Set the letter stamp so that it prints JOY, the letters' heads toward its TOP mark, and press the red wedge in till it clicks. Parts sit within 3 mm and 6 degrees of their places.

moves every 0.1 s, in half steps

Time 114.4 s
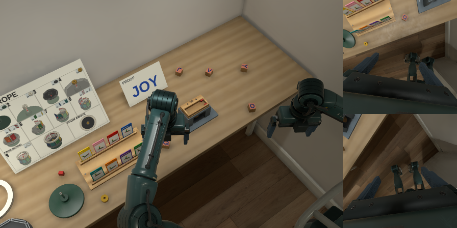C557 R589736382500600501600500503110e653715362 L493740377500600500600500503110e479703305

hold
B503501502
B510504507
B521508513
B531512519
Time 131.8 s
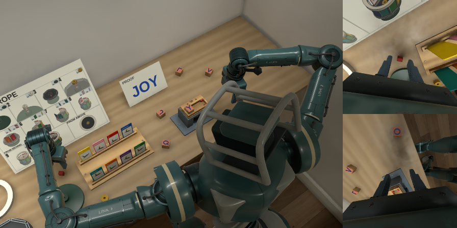C557 R559780452499600500532500405052e631724448 L390800385500600500599500489042e420749317

R613548526500522498500
R600564521498520498500
R582576517498516498500
R560568514500512498500
R539550509500508498500
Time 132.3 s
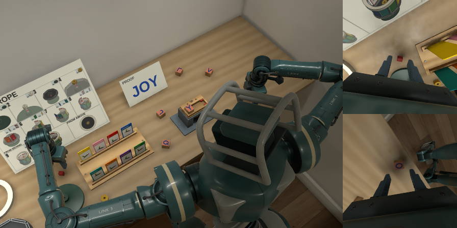C557 R581797457500600500517500401052e653736437 L390800385500600500599500489042e420749317

R520526504
R506510501
hold
R500500500
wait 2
R502514498500504500500
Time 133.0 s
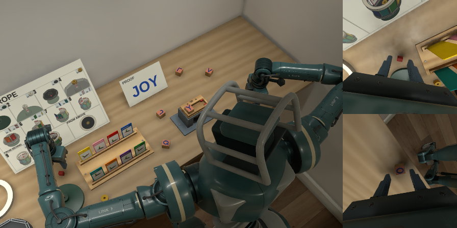C557 R583799457500600500516500401052e655738436 L390800385500600500599500489042e420749317

R502530498500506500500
R502534500
R500530500500502500489
R500520500
R500514498
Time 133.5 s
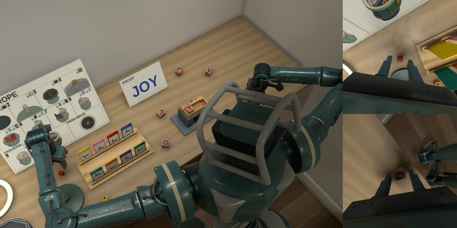C557 R583807457500600500513500401043e654741437 L390800385500600500599500489042e420749317

Re500496500
R500502500
hold
hold
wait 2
R500500500500500500460
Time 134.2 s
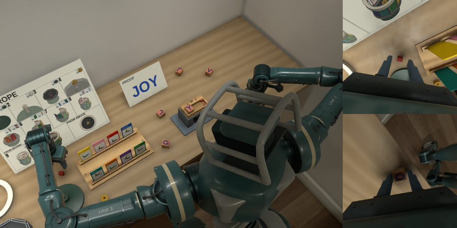C557 R583808457500600500513500401041e654740437 L390800385500600500599500489042e420749317

hold
hold
hold
hold
hold
R498490500
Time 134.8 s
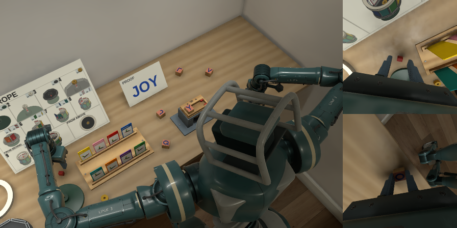C557 R583808457500600500513500401029e654740437 L390800385500600500599500489042e420749317

R492474498
R480448498500496500500
R468416497500492500500
R450398493500488500500e461448520
R431396488500482500500e440436528
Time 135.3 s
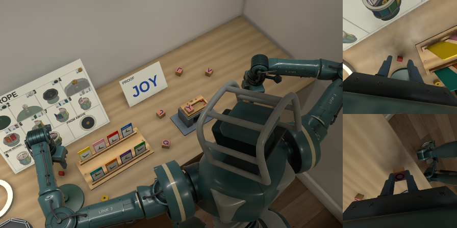C557 R576791456500600500518500402029e649733440 L390800385500600500599500489042e420749317

R407408485500476500500
R389434481500472500500
R378462478500470500500
R369482479500470502500e373468535
R369496479500472502500e373476525
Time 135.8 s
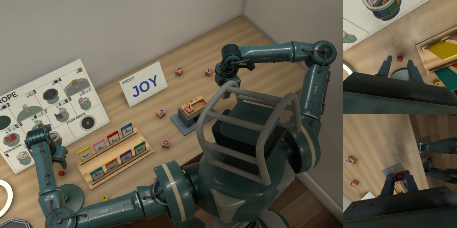C557 R546774451501600500543500410029e621719450 L390800385500600500599500489042e420749317

R380504479500478502500e382488514
R399510483500484502500
R423516489500488502500
R454518494
R478520497
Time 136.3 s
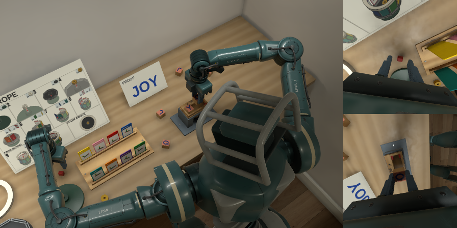C557 R522777446501600500555499417029e596719452 L390800385500600500599500489042e420749317

R494516501
hold
hold
hold
hold
R500500500500498500500
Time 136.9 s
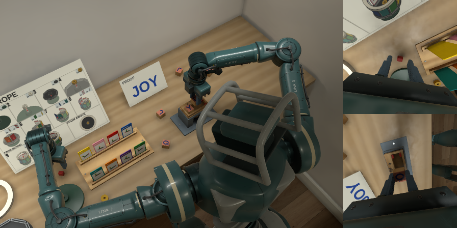C557 R521779446500600500555500417029e596720453 L390800385500600500599500489042e420749317

hold
hold
R500512500
R498522498500500502500
R498526498
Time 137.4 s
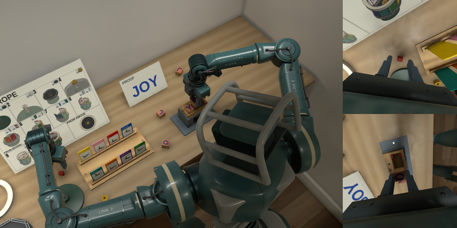C557 R521782446499600500556500417029e596721453 L390800385500600500599500489042e420749317

R498524500
R498522500
R498518498
R498516498
R498512500
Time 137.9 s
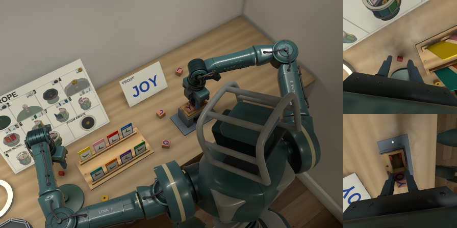C557 R521787446500600500556500417029e595724454 L390800385500600500599500489042e420749317

R498510500
R498508500
hold
hold
R500504500500500500515
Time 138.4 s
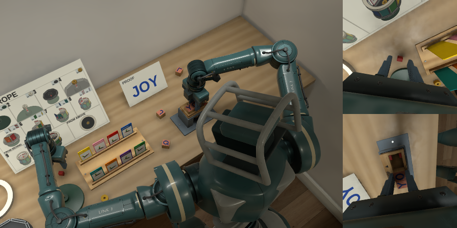C557 R520789446500600500556500417030e594724454 L390800385500600500599500489042e420749317

R500504500500500500509
hold
hold
R500490500500500500514
R500472500
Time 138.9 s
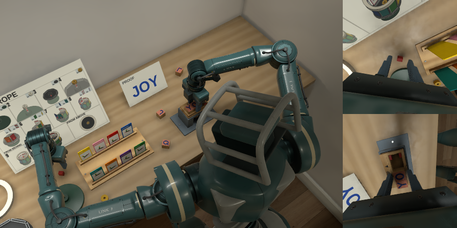C557 R520788446500600500556500417045e594724454 L390800385500600500599500489042e420749317

R483456502500484500500
R454448506500458500500
R428460508500434500500e433494487
R418484510500418500500e421510486
R416500510500412500500e417524485
